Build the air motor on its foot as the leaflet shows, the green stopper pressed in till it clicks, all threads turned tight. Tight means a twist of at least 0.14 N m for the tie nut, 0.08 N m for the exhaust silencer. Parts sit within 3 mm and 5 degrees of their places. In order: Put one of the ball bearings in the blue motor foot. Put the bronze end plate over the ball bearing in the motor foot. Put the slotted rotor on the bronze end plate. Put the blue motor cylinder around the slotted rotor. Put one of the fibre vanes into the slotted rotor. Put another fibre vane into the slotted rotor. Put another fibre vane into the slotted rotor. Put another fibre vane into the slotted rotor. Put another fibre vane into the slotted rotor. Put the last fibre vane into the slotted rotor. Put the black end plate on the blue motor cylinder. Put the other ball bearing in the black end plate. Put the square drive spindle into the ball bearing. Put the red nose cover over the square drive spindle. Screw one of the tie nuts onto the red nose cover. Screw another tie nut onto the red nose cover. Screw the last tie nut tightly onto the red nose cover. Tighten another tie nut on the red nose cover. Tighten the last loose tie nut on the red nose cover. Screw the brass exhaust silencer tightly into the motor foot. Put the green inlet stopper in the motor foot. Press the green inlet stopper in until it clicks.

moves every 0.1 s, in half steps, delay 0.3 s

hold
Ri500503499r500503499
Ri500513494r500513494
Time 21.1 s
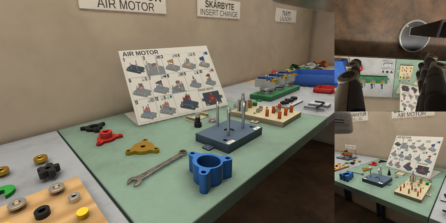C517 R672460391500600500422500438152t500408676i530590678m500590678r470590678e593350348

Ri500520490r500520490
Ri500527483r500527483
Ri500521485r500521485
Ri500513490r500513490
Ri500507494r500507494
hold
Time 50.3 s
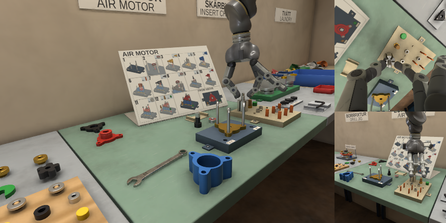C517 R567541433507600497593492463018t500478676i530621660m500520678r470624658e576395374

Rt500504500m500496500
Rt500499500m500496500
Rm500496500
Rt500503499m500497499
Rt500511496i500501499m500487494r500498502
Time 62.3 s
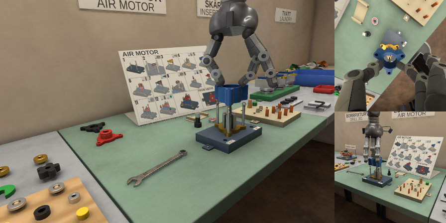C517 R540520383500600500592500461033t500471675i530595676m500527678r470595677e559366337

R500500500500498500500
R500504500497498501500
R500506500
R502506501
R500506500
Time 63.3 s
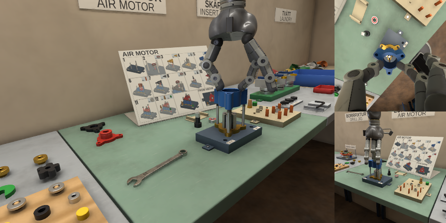C517 R540523383500600498593500462033t500471675i530595676m500527678r470595677e559368339

R500496500
hold
R500498500
R500514500
R500530500
R500538500
R500538500
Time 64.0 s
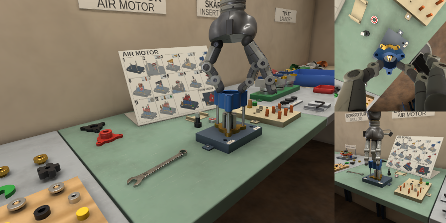C517 R540525383500600498593500462033t500471675i530595676m500527678r470595677e558368340

R500536500
R500534500
R500524500
R500514500
R501504498
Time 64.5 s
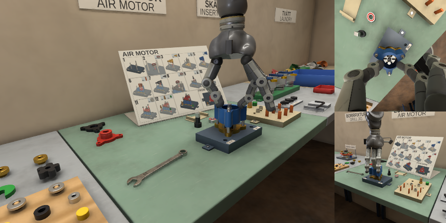C517 R540536383500600498593499462033t500471675i530595676m500527678r470595677e555375346

hold
hold
R500500500500500500500t500523492r500500499
Rt500517494i500507497m500473489r500508496
Rt500505499i500517491m500490497r500520488
Rt500497500i500522487m500502500r500527482
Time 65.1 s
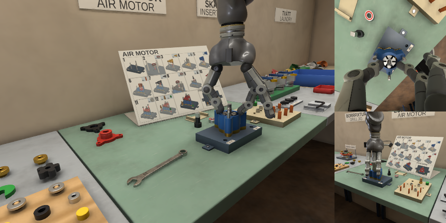C517 R540539383500600498593500462033t500471675i530595676m500527678r470595677e553378349

Rt500496500m500504500r500521485
Rt500495500i500514489r500511492
Rr500504496
Rt500498500
R502496501m500499500
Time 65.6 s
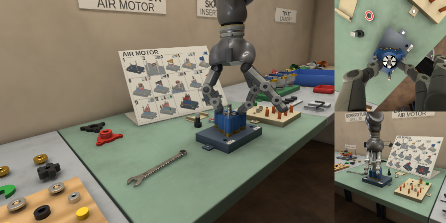C517 R540539383500600498593500462038t500469675i530618663m500530678r470622659e553378349

R504478501500496500500t500504499i500499501m500493498r500502498
R509460503501492498500t500510498i500494505m500484496r500499500e518470479
R536454517503480497500t500517495i500493506m500475491r500497502
R567460534503466497500t500503501i500502498m500501502r500506494
R588480546501456496500t500498502m500505504r500509492
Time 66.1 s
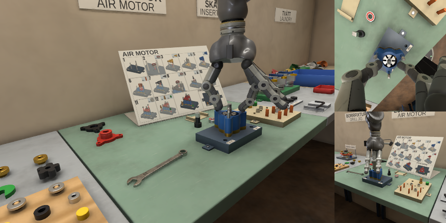C517 R540536383500600499593500464036t500468675i530624658m500527677r470619662e554377348

R597500551502448494500t500502500i500499500m500498501r500507494
R597512551502444494500t500498501i500502498m500501501r500508493
R597518551502442494500t500506499i500498502m500491497r500504496
R597524551503442492500t500500501i500504497m500502502r500507494
R595530548503444492500t500502501i500502498
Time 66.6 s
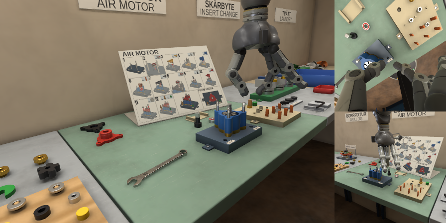C517 R561530394503600502600496502017t500476674i530621660m500516676r470618663e567371350

R588534546500450494500t500502501
R581536541499458496500t500503501m500501501
R565534533499470497500t500503499i500499501m500494498r500499500
R543528522499482497500t500509496i500495504m500483493r500496503
R520516509501492498500t500501500i500501500m500501500r500501499
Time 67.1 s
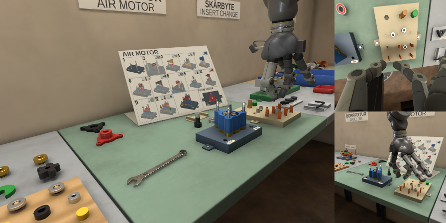C517 R587538407507600505585491552016t500478675i530624657m500517678r470624657e584377363

Rm500507503
hold
hold
Rt500499501
hold
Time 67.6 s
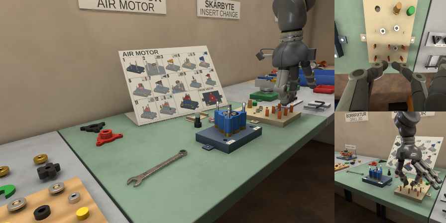C517 R595543411508600506578491562010t500482675i530625657m500515677r470625657e591383369

R500502500
R499516502500502500500
R499532502500504500500
R500536500
R498530499
R500516500
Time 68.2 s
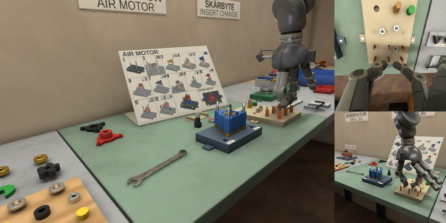C517 R595545411508600506579490561013t500480676i530625657m500517678r470625657e590384370

R500504500
hold
Rt500504500m500496500
Rt500505500m500495500
Rt500505500m500495500
Rt500505500m500494500
Rt500505500m500495500
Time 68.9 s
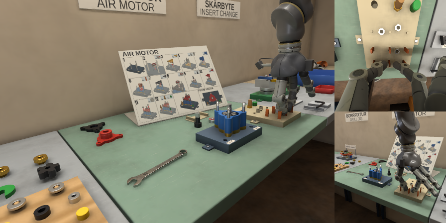C517 R595551411508600506579490561012t500481676i530625657m500517678r470625657e589389373

Rt500505500m500495500
Rt500504498i500498502m500493496r500498502
Rt500508495i500494505m500485492r500493506
Rt500512494i500493506m500479489r500493506
Rt500512494i500492506r500492506
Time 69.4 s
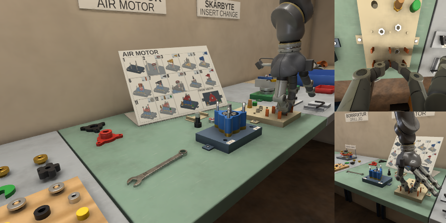C517 R595551411508600506579490561001t500487676i530625657m500511679r470625657e589389373

Ri500492506r500492506
Rt500512495i500492506r500492506
Ri500492505r500492505
R500498500i500492505r500492505
R500488500i500492505r500492505e510490495
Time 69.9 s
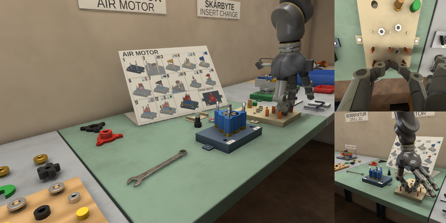C517 R595551411508600506579490561000t500488675i530615665m500509678r470615665e589389373

R500476500i500492505r500492505
R500470500i500493504r500493503
R495470496500502500500
R476468490500506500500r500497501
R454464480498510499500i500498501r500496502
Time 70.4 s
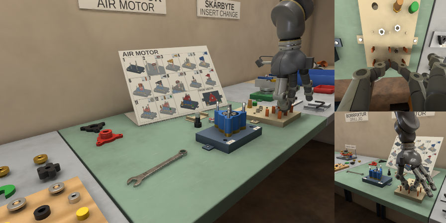C517 R595548412508600506579490560000t500488675i530603673m500509678r470603673e591387372

R431458472498516499500
R413458463500522500500
R406458461500526500500
R404462458498528499500
R402464459498528499500
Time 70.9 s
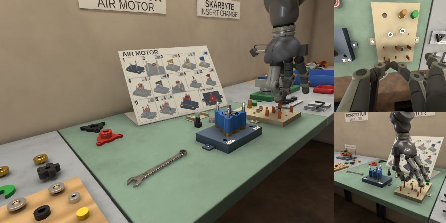C517 R585538407508600505584491554000t500488675i530598675m500509678r470595676e584379365

R403466457500528500500e448480450
R403468457500526500500e452484449
R406474459500524500500e451490453
R417490465500518500500
R433508472500512500500
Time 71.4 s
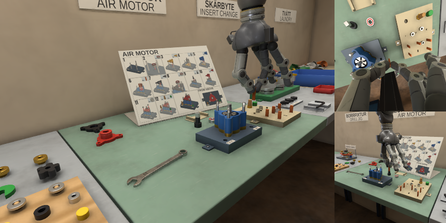C517 R559528396509600503595490530000t500488675i530598675m500509678r470594677e566371350

R465530486499506502500
R491540497
R502528501
R501510503
hold
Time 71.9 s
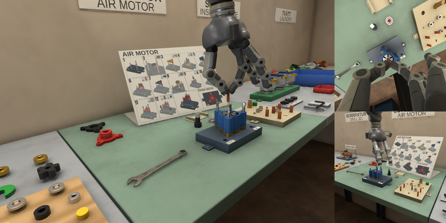C517 R539527387510600502598490515000t500488675i530598675m500509678r470594677e554373342

hold
hold
hold
R498504499501500496500
R497508501502498494500
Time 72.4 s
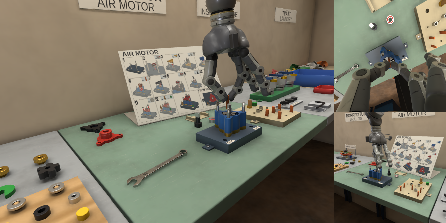C517 R539531388509600501598491515000t500488675i530598675m500509678r470594677e553375345

R497510501
R497510501
R500510500
R500510500
R500510500
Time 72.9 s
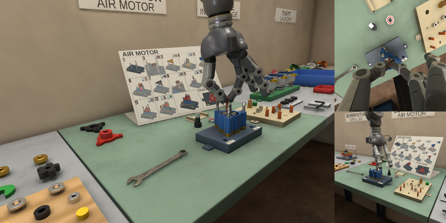C517 R539533388511599502598488516000t500488675i530598675m500509678r470594677e550377344

R500510500
R500510500
R500510500
hold
hold
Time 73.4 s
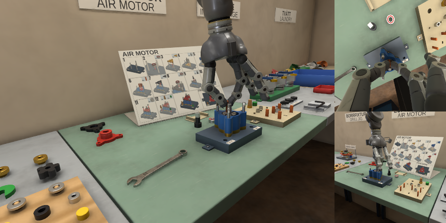C517 R539535388512599502598488516000t500488675i530598675m500509678r470594677e549379346

hold
Rt500509496i500499500m500485493
Rt500503499m500495498
Rt500499500i500501500m500501500
Rt500498500i500501500m500502500
Rt500497500m500503500
Rt500496500m500503500
Rt500495500i500513492m500504500r500515492
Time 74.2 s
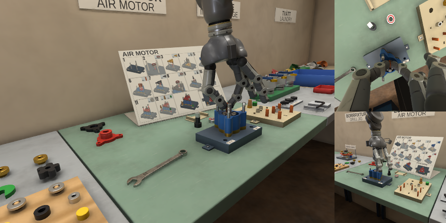C517 R539537388511599502598488516000t500487676i530597675m500511678r470594677e549379346

Rt500497500i500519488r500519489
Ri500520487r500519488
Ri500514489r500515489
R502496501i500508493m500501500r500511492
R504478501500498500500i500505496r500508494
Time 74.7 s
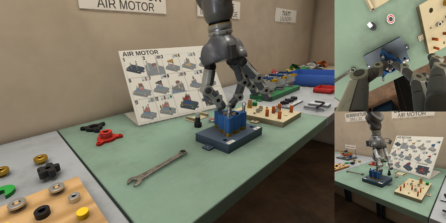C517 R539537388511599502598488516010t500482676i530609669m500515678r470606670e549379346

R514462507500496500500i500503497
R551470524502490501500r500502498
R587490541500484500500t500499500i500501499
R607504552499480502500
R611512552499476502500
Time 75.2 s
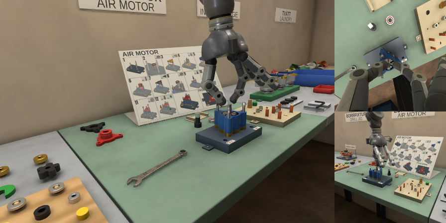C517 R540532389511599503598488517012t500482676i530624658m500517678r470624658e551376344

R610516549499474502500e586508556
R607518550499472502500
R609520553499472502500
R607520550500474500500
R606524550500476500500
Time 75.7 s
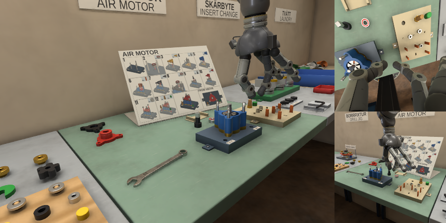C517 R567533401509599505592490537012t500481676i530625657m500517678r470625657e570375356

R598526547500480500500
R579528536500486500500
R551524524500490500500
R524514510
R508504503
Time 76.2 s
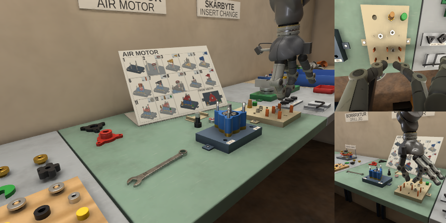C517 R596540415507600505581491558013t500481676i530625657m500517678r470625657e594382368

hold
R498498499501500498500
hold
hold
R502518501500502500500
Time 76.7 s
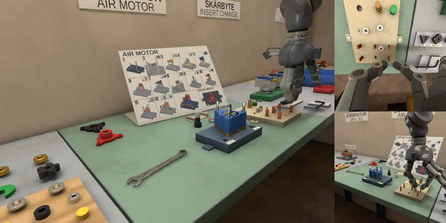C517 R604543418507600506578491562013t500481676i530625657m500517678r470625657e600385371

R502534501500504500500
R500538500
R498530499
R499516497
hold
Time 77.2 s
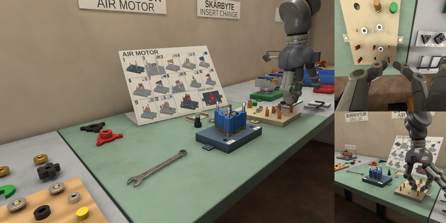C517 R604547418508600505579491561013t500481676i530625657m500517678r470625657e598388373

hold
Rt500504500m500496500
Rm500495500
Rt500505500m500495500
Rt500505500m500495500
Rt500505500m500495500
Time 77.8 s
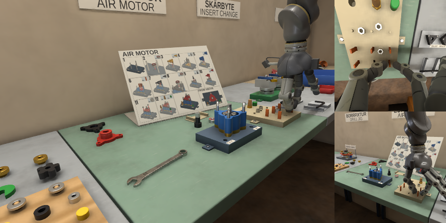C517 R604551418508600506579491561011t500481676i530625657m500516678r470625657e598391375

Rt500502500m500498500
Rt500504498i500498502m500492496r500498502
Rt500508496i500493506m500485492r500493506
Rt500512494i500493506m500480490r500493506
Ri500492506r500492506
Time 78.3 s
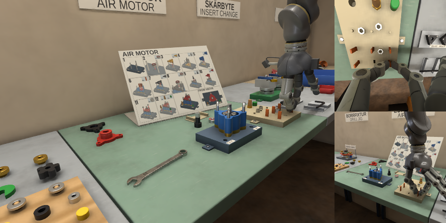C517 R603551418508600506579491561001t500487676i530625657m500511679r470625657e598391375

Rt500512495i500492506m500481491r500492506
Ri500492506r500492506
Ri500492505r500492505
R500498500i500492505r500492505
R500488500i500492505r500492505
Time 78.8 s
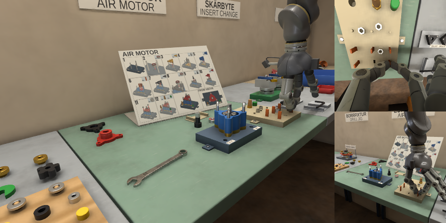C517 R603551418508600506579491561000t500488675i530615665m500509678r470615665e598391375

R500476500i500492505r500492505
R500470500500502500500i500493504r500493504
R495470496
R475466487500504500500e490470480
R454464473500508500500
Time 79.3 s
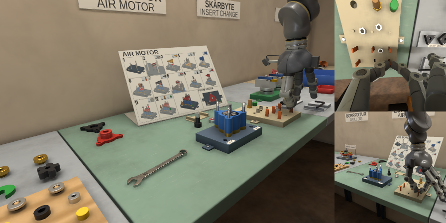C517 R604548419508600506579490560000t500488675i530603673m500509678r470602673e598389374

R434460460498514499500i500498501r500498500
R418458450498518499500
R408458447500520500500r500498501
R408462447500522500500
R409464445498524499500
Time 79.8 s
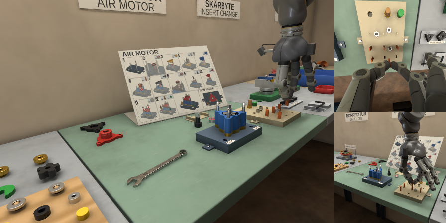C517 R594538413508600505583491555000t500488675i530598675m500509678r470597675e592380367

R409466445498526499500
R407468446498524499500e449476446
R405472446500522500500
R407476444500520500500
R409484445499520502500
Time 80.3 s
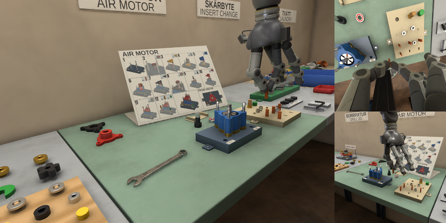C517 R569528398509600503593490535000t500488675i530597676m500509678r470596676e572371352

R421504453499516502500
R442524467500510500500
R470540483
R491544495
R500528500499500502500
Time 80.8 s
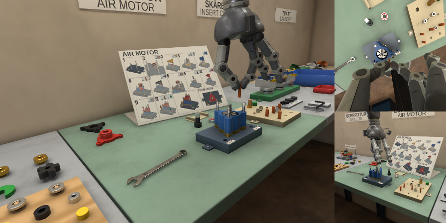C517 R544523383509600502598491516000t500488675i530597676m500509678r470596676e559368339

R502510501
hold
hold
hold
hold
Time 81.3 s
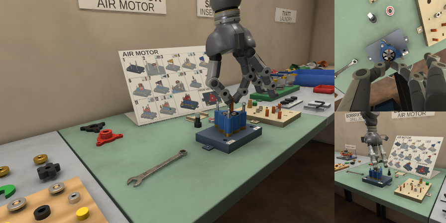C517 R540531381509600501599491514000t500488675i530597676m500509678r470596676e553373342

R500504500499496497500
R498508499499494497500
R498510499
R498510499500498500500
R500510500500498500500
R500510500
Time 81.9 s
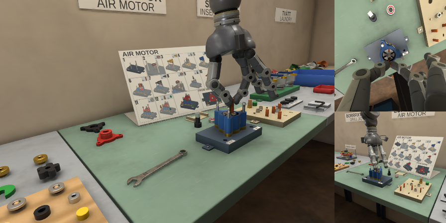C517 R540532381510599501598490517000t500488675i530597676m500509678r470596676e552374342

R500510500
R500510500
R500510500
R500508500
R500506500
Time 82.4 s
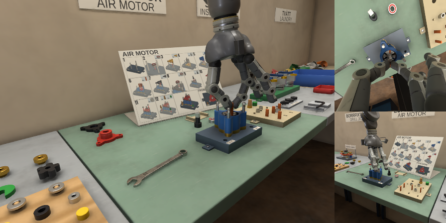C517 R540535381510599501598490518000t500488675i530597676m500509678r470596676e551376344

hold
hold
hold
Rt500506497m500490496
Rt500499500m500499500
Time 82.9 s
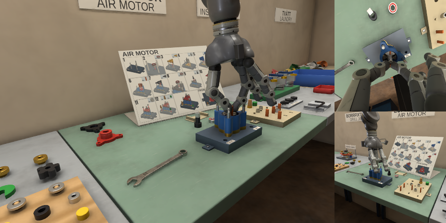C517 R540537381510599501598490518000t500488675i530597676m500509678r470596676e550377345

Rt500498500m500501500
Rt500498500m500503500
Rt500497500m500504500
Rt500497500
Ri500508496m500503500r500508496
Rt500498500i500516491m500503500r500517490
Ri500516490r500517490
Ri500511492r500516489
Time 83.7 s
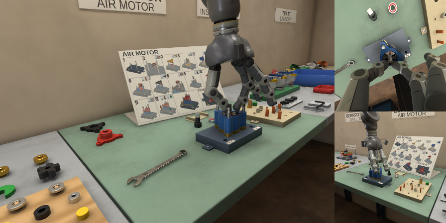C517 R540537381510599501598490518007t500483676i530597676m500514678r470596676e550377345

R502486501t500499500i500506496r500513490
R502464501500498500500i500507495r500510492
R519452513500492500500i500505496
R548454538500484500500i500508493r500503497e559468508
R573474559501476503500t500499500i500507494m500501500e569480533
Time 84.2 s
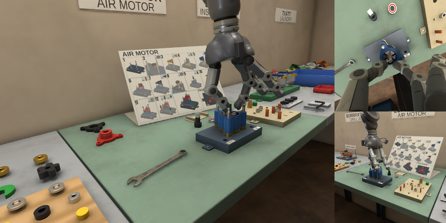C517 R540535381510599501598490518011t500482676i530614666m500516678r470620661e550377344

R586502568499472502500i500506495e566500548
R590522570500468500500e559518561
R588534569500468500500
R584540568502470501500
R580548562502472501500
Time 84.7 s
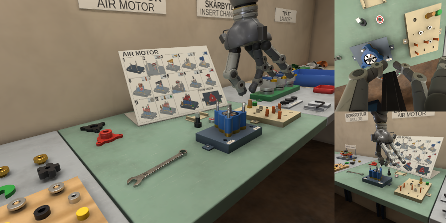C517 R557529394509600503592491538013t500481676i530624657m500517678r470624657e565371348

R566546553500478500500
R546540537500486500500
R527528520500492500500
R508514507
hold
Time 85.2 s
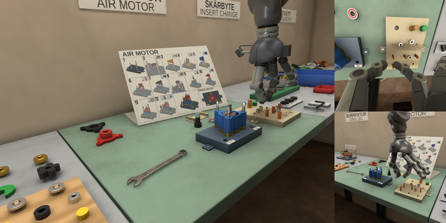C517 R578540411507600505580491560013t500481676i530625657m500517678r470624657e580381365

hold
R501498498
hold
hold
R500518500501502498500
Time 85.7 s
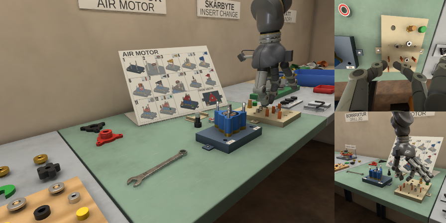C517 R580543412507600505578491562013t500481676i530625657m500517678r470624657e583384369

R500534500501504498500
R500536500
R502528501
R501514498502500501500
R500504500
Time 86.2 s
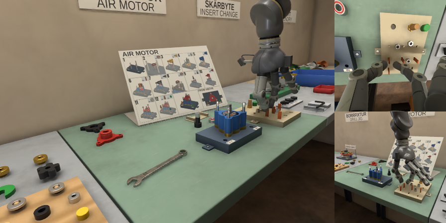C517 R580548412508600505579490560013t500481676i530625657m500517678r470624657e581387370

R500500500
R500500500t500504500m500495500
hold
Rt500504500m500494500
Rt500504500m500494500
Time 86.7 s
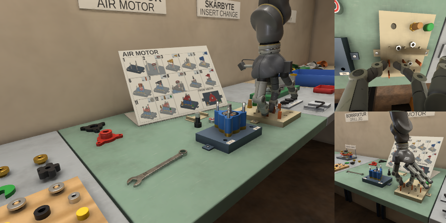C517 R580551412508600506579490560013t500481676i530625657m500517678r470624657e580390372

Rt500504500m500494500
Rt500504500
Rt500502499m500495497r500499501
Rt500507496i500496503m500487493r500496504
Rt500512494i500492506m500480489r500493506
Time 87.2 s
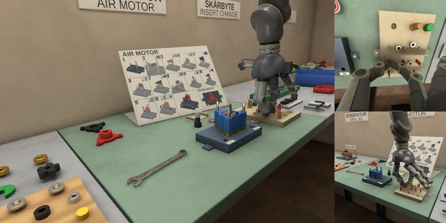C517 R580551412508600506579490560001t500486676i530625657m500510679r470624657e580390372

Ri500493506r500492506
Rt500512495i500492506m500481491r500492506
Ri500492506r500492506
Ri500492506r500492505
Ri500492505r500492505
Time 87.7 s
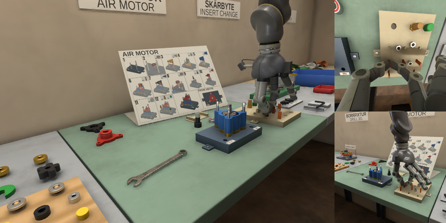C517 R580551412508600506579490560000t500487675i530618663m500508677r470617663e580390372

Ri500492505r500492505
R500498500r500492505
R500486500i500494503r500492504
R500474500r500493504
R498470499i500496502r500494503
